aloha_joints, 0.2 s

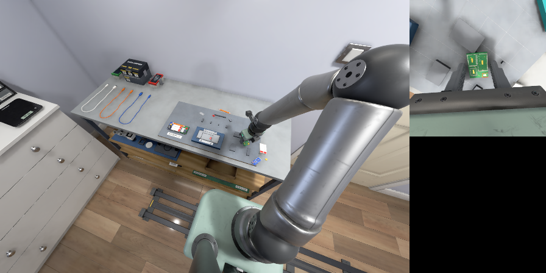R joints 6 31 19 128 -19 15 -13, 453 96 31, 12 11 -99, 66 -75 0, 44. Torso joints 489. Base. Camera -3 174 706, 50 18 -85, 34 -94 0
[0.112, 0.544, 0.338, 2.235, -0.334, 0.260, -0.235, 0.40, 0.489, 0.000, 0.000, 0.000]

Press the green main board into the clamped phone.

[0.102, 0.553, 0.328, 2.234, -0.339, 0.250, -0.230, 0.40, 0.489, 0.000, 0.000, 0.000]
